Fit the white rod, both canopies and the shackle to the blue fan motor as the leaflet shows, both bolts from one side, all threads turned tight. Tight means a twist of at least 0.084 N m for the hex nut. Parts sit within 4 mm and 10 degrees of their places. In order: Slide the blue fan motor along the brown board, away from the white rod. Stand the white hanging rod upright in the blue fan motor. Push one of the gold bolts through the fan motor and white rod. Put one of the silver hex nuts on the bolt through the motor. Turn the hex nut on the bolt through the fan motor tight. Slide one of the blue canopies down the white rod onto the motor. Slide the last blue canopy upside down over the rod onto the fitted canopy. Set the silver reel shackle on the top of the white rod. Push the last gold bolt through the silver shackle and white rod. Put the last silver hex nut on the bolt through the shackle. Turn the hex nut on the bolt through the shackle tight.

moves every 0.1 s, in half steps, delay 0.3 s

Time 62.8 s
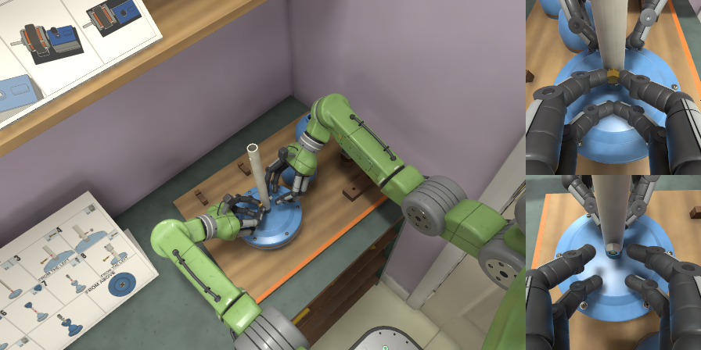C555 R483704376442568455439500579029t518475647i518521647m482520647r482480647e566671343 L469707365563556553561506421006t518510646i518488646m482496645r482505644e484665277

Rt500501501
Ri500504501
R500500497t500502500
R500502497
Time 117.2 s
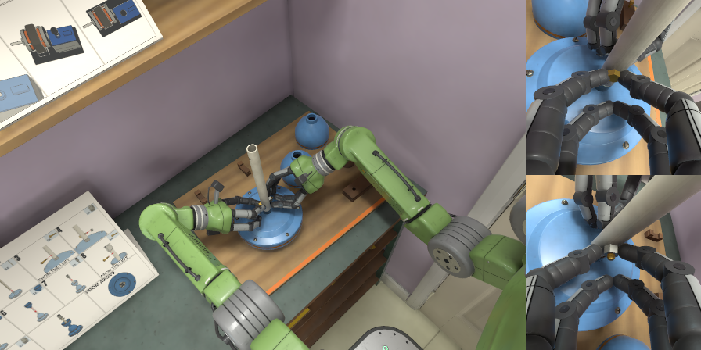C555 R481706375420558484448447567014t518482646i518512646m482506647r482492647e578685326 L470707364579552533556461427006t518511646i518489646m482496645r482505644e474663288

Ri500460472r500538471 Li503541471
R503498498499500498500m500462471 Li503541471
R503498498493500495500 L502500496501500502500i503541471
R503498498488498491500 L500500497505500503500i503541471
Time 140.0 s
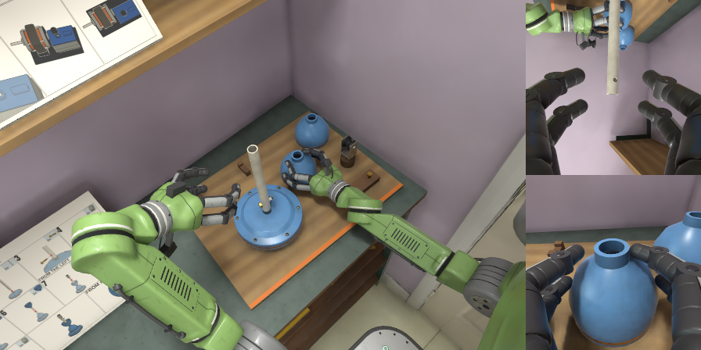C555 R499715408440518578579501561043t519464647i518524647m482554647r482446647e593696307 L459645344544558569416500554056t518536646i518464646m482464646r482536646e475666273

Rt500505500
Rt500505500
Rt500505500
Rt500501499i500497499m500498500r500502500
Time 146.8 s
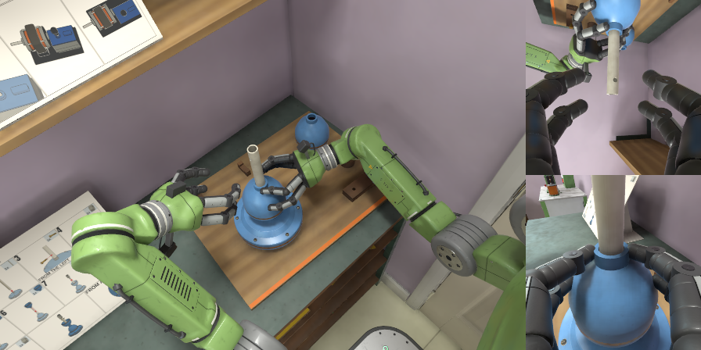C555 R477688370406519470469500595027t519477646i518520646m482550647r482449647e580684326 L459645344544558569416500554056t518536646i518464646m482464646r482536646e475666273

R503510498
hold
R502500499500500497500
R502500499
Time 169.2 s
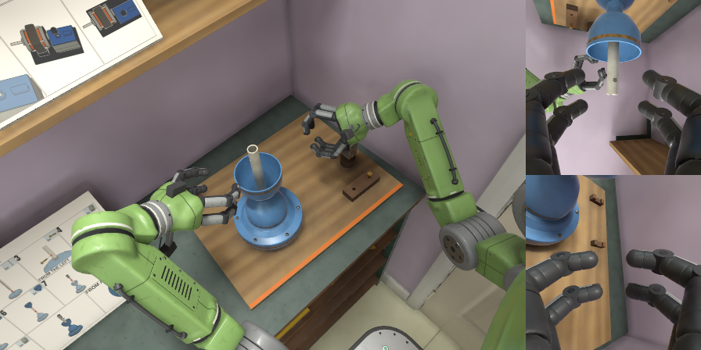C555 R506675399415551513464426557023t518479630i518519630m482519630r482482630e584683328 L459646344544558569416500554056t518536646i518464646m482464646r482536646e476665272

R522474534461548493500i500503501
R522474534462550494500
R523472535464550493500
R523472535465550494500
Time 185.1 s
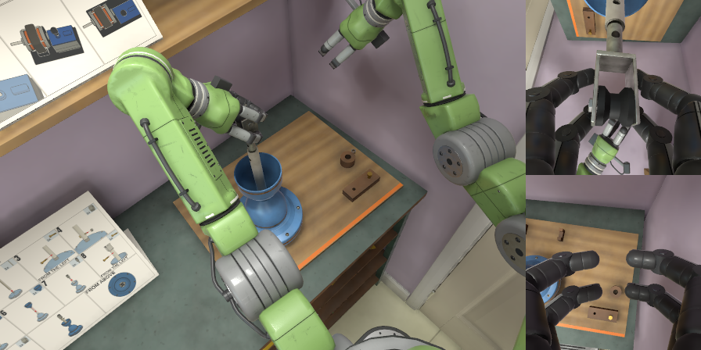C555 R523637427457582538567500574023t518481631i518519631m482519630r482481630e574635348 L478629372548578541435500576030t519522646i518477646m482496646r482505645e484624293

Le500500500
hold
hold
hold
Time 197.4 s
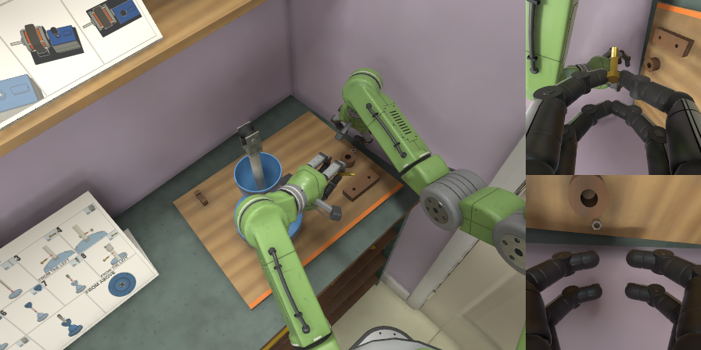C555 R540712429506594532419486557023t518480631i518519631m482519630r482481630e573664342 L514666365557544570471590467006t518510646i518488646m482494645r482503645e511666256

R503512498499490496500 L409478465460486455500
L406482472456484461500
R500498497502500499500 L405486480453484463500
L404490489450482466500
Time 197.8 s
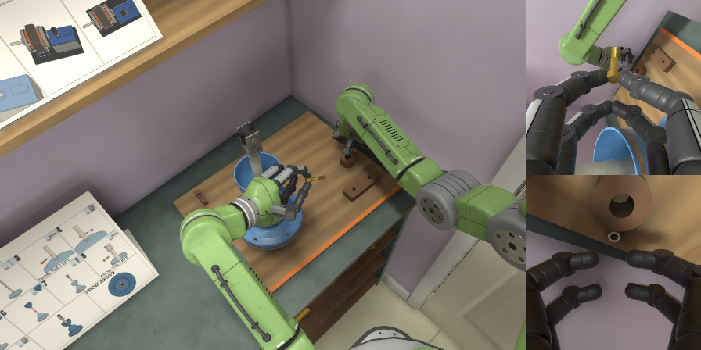C555 R542722430513594531408500538023t518481631i518519631m482519630r482481630e572666343 L496660356564539566508583444006t518510646i518488646m482494645r482503645e505661258

Re498502501 L402494498448480470500e431416542
L404498507446480474500
L413500515448480480500
L427502524453480486500
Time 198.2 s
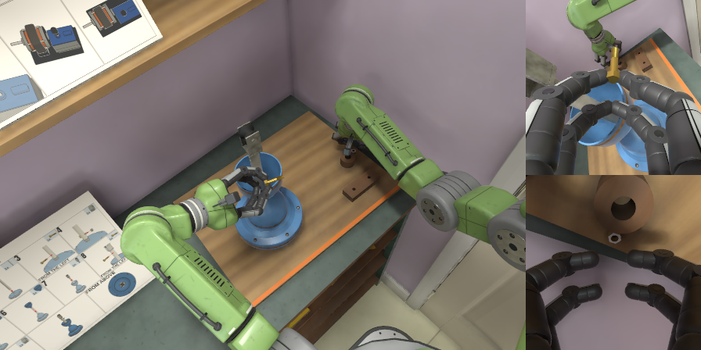C555 R542722430514594532407501538023t518481631i518519631m482519630r482481630e572667343 L475657353567543560535552422006t518510646i518488646m482494645r482503645e493651266

L467500526468484492500
L504498525485490497500
L517498515
hold
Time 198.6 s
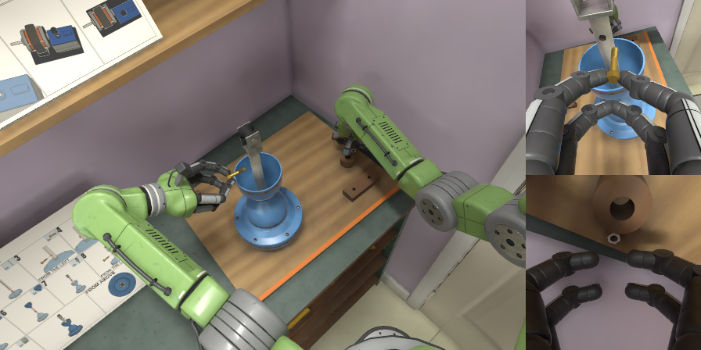C555 R542722430514594532407501538023t518481631i518519631m482519630r482481630e572667342 L458658357567553551552516416006t518510646i518488646m482494645r482503645e477635276

hold
hold
Lt501472483i499541471
Li499541471
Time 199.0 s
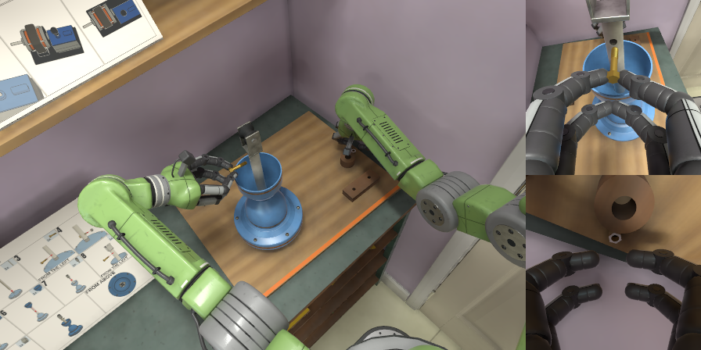C555 R542722430514594532407501538023t518480631i518519631m482519630r482481630e572667342 L460658360566555551554513417006t518510646i518488646m482494645r482503645e477634278

Li499541471
L503500498i499541472
hold
hold
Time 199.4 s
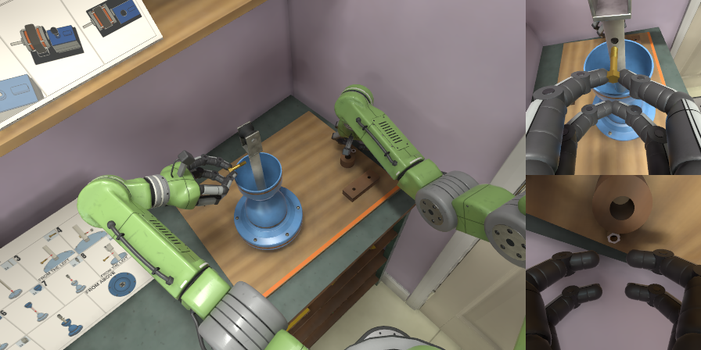C555 R542722430514594532407501538023t518480631i518519631m482519630r482481630e572667342 L460658360566555551554513417006t519510646i518488646m482494645r482503645e477634278

hold
L506498501
L510498503500500497500
L510498503
L510498503
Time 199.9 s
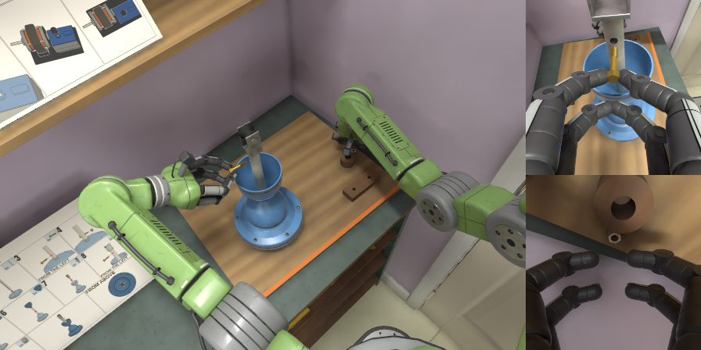C555 R542722430514594532407501538023t518481631i518519631m482519630r482481630e572667342 L460658360566555551554513417006t519510646i518488646m482494645r482503645e477634278

L510498503
L510498503
L507498502
L507498502
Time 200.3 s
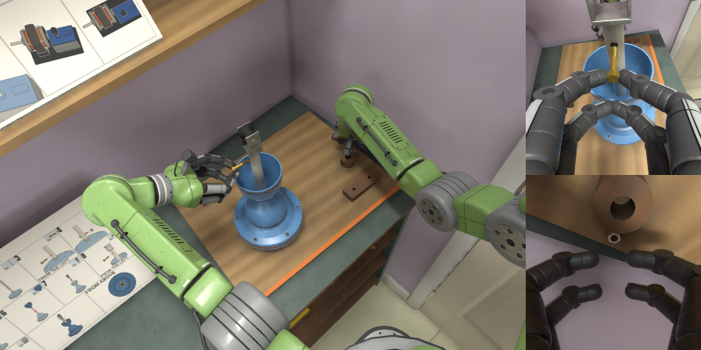C555 R542722430514594532407501538023t518481631i518519631m482519630r482481630e572667342 L461658361567554551554512417006t519510646i518488646m482494645r482503645e478634278

hold
hold
hold
hold
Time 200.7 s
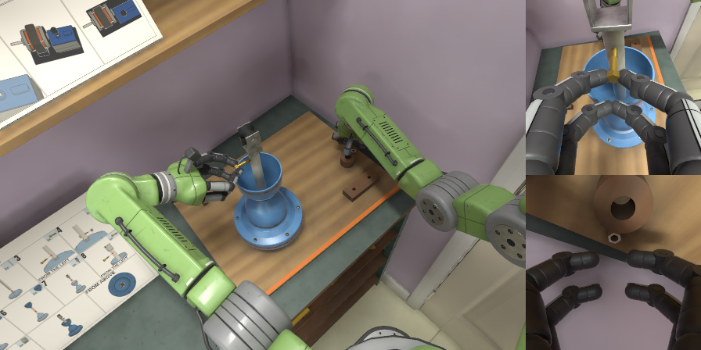C555 R542722430514594532407501538023t518480631i518519631m482519630r482481630e572667342 L463658362567554551554512417006t519510646i518488646m482494645r482503645e479635278

hold
L502498496
hold
L503500498
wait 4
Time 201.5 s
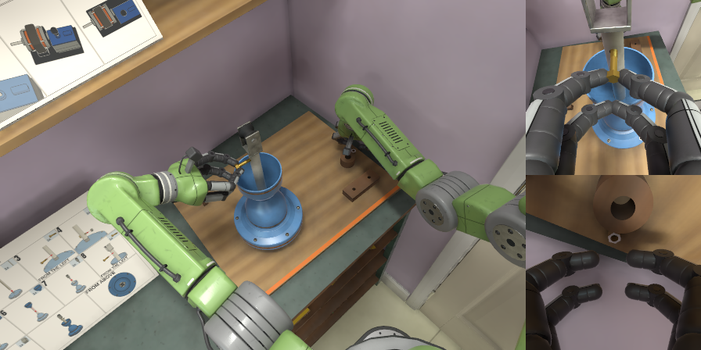C555 R542722430514594532407501538023t518481631i518519631m482519630r482481630e572667342 L463658362567554551554512417006t519510646i518488646m482494645r482503645e479635278

L508498501
L514498504
L515498506
L516496508
L515496506504502502500
L512498506505502506500
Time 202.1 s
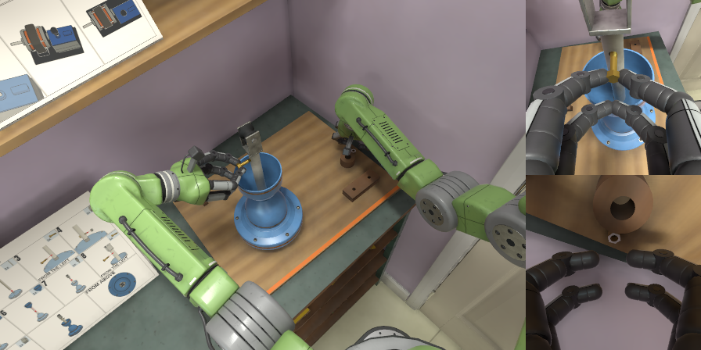C555 R542722430514594532407501538023t518481631i518519631m482519630r482481630e572667342 L464658362567554551554512417006t519510646i518488646m482494645r482503645e480635278

L512500506506502508500
L511498504507502505500
L508498501504502505500
L504498499501500502500
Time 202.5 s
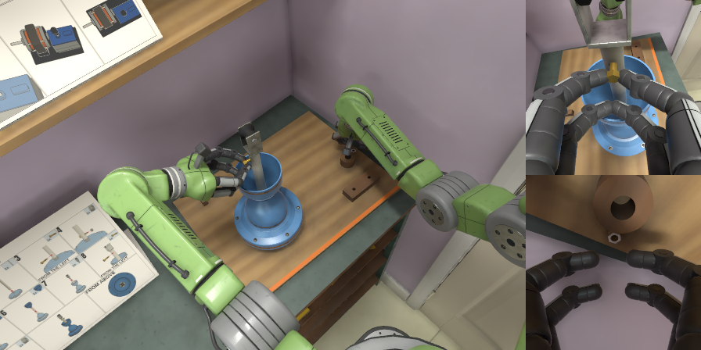C555 R542722430514594532407501538023t518480631i518519631m482519630r482481630e572667342 L467658364566555552553515417006t519510646i518488646m482494645r482503645e481636279

hold
hold
R500518503500490500500
R499534506500480503500
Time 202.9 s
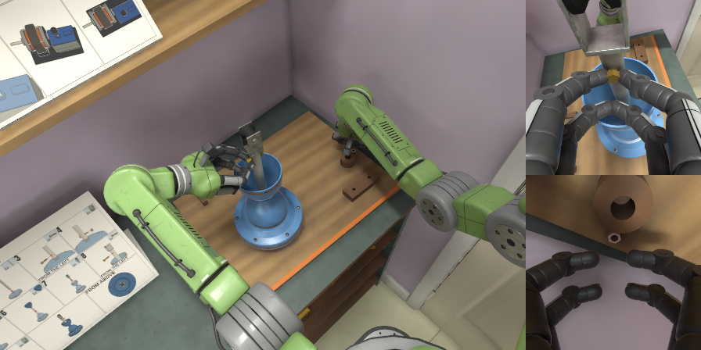C555 R542722430514594532407501538023t518481631i518519631m482519630r482481630e572667342 L469658365565555553552519417006t519510646i518488646m482494645r482503645e482637279

R501534504500482503500
R500524503500488500500
R501518502
R501514502
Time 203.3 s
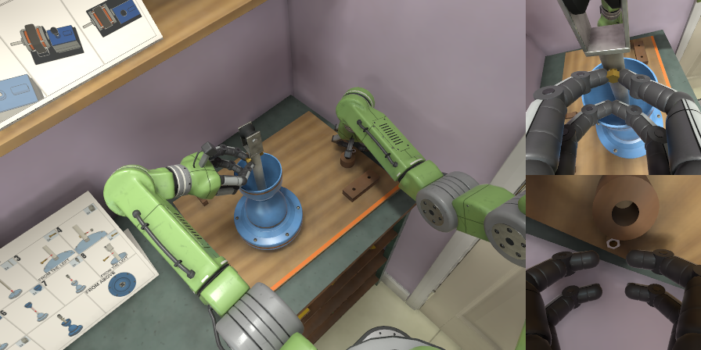C555 R542726431511594532405500531023t518481631i518519631m482519630r482481630e573668342 L469658365565555553552519417006t519510646i518488646m482494645r482503645e482637278

R502508499
hold
Rt500504500i500498500m500497500r500502500
Rt500506500i500495500m500495500r500505500 Lt499472483i501541471
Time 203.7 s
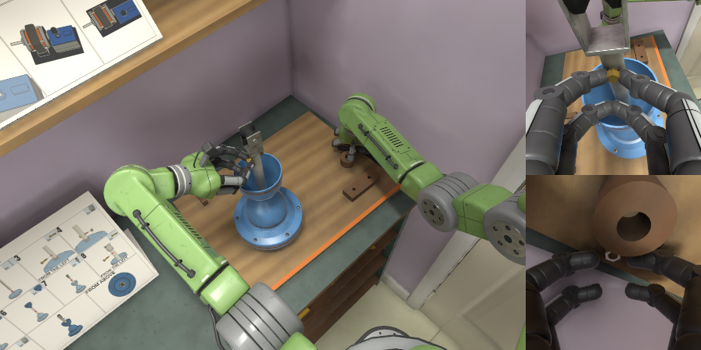C555 R542730431509594533403500526023t518481631i518519631m482519630r482481630e573668343 L469658365565555553552519417006t519510646i518488646m482494645r482503645e482637278

hold
Rt500503500i500495500m500495500r500505500 Li501541471
Rt500502500i500496500m500495500r500505500 Li501541471
Rt500502500i500496500m500495500r500505500 Li501541471
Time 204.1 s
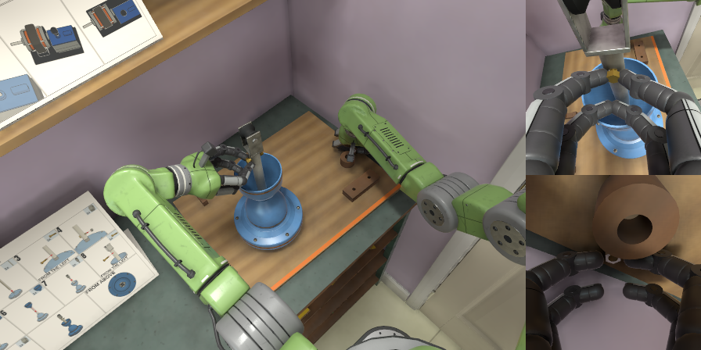C555 R542731431509594533403500526015t518485630i518516630m482516630r482483630e573668343 L469658365565555553552519417006t518510646i518488646m482494645r482503645e482637278

Rt500498500i500501500m500495500r500505500 Li501541471
Rm500495500r500505500
Rm500495500r500505500
Rm500496500r500505500
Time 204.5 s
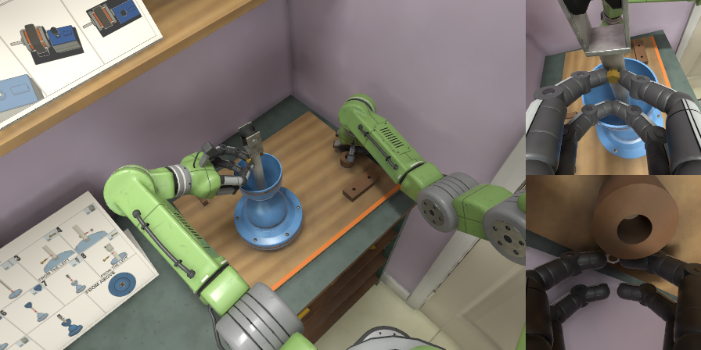C555 R542730431509594533403500526010t518487631i518513631m482510630r482489630e573668343 L469658365565555553552519417006t518510646i518488646m482494645r482503645e482637278

Rt500503499i500497499m500498498r500502498
Ri500496499m500497498r500502498
hold
Rt500502500
hold
Rr500503499
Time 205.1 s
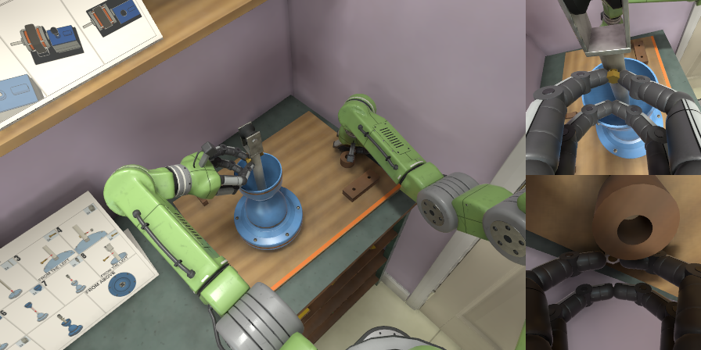C555 R542731431509594533403500526011t518487630i518513630m482506631r482493630e573668343 L469658365565555553552519417006t518510646i518488646m482494645r482503645e482637278

Ri500497499
hold
R502490499
R500478497
R496458495
R491442492500500503500
R482438484496502508500t500503499i500496499m500496498r500503498
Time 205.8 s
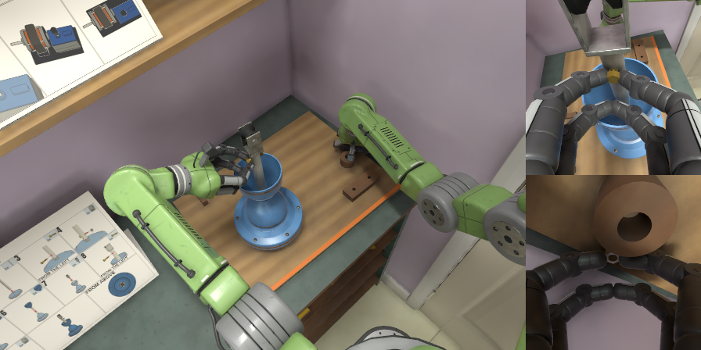C555 R542729431509594533403500526010t518487630i518513630m482506630r482493630e573668343 L469658365565555553552519417006t518510646i518488646m482494645r482503645e482637278

R471440472490506516500r500504498
R456444461481510528500t500504498i500495498m500495497
R444448452474512538500t500504498i500494497r500505497
R439450449469514542500m500495497
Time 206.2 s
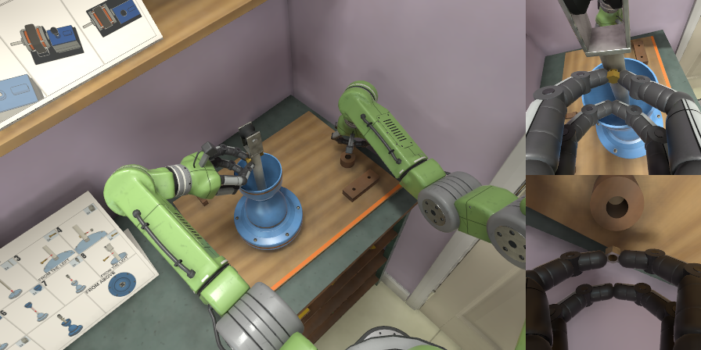C555 R539718429505595531404496527009t518487631i518513630m482506630r482493630e573667342 L469658365565555553552519417006t518510646i518488646m482494645r482503645e482637278

R436450448468514543500
R438450447465514540500t500504498
R439448446463514540500
R439446446461512538500
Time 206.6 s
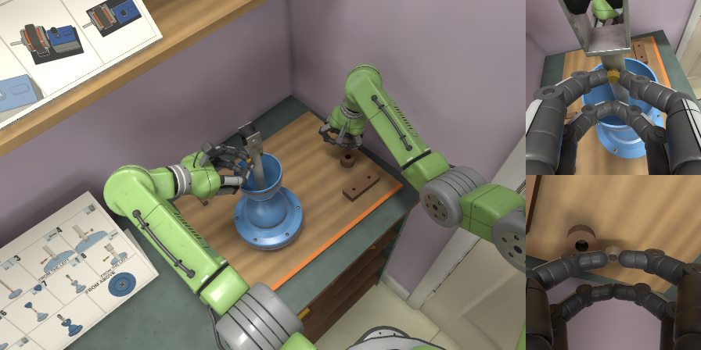C555 R526707419481597514411477539008t518488630i518512630m482506630r482494630e573663343 L469658365565555553552519417006t518510646i518488646m482494645r482503645e482637278

R441444445460512537500
R444442445459512535500
R447440445458510533500
R448436444456508532500
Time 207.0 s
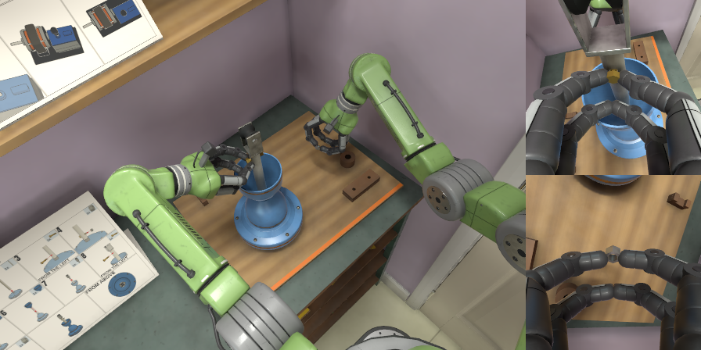C555 R512695407455589493424465555008t518488631i518512630m482506630r482494630e574658344 L469658365565555553552519417006t518510646i518488646m482494645r482503645e482637278

R450432443455508530500
R454430442457506529500
R459428441455504528500
R461422441457502526500e496500498
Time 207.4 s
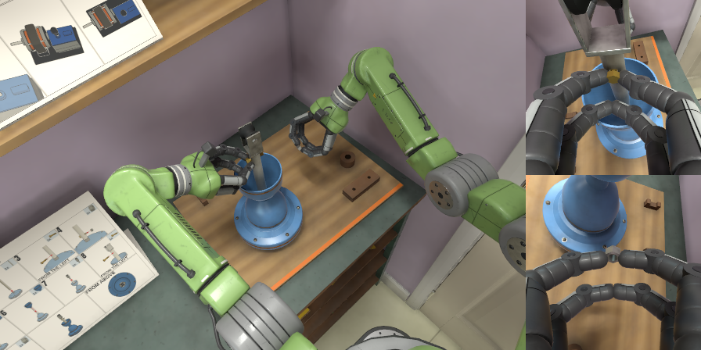C555 R499682394434570473437469571008t518488631i518512630m482506630r482494630e574654344 L469658365565555553552519417006t518510646i518488646m482494645r482503645e482637278

R464426444459502525500e495504494
R466450453468500518500
R470476462480498510500
R481494476
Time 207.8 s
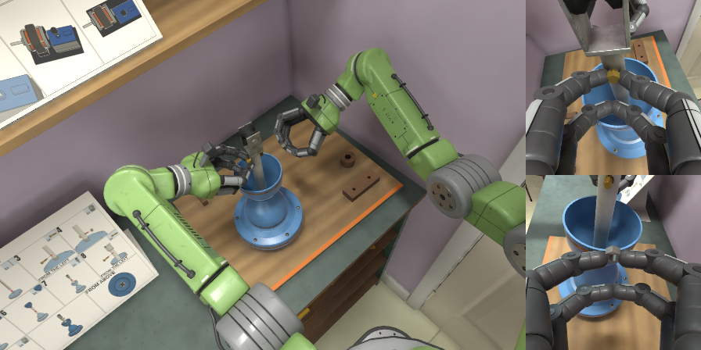C555 R490665382422546457444481581008t518488631i518512630m482506630r482494630e574653342 L469658365565555553552519417006t518510646i518488646m482494645r482503645e482637278

R495498491497500502500
hold
R502498499500500503500
R502498499
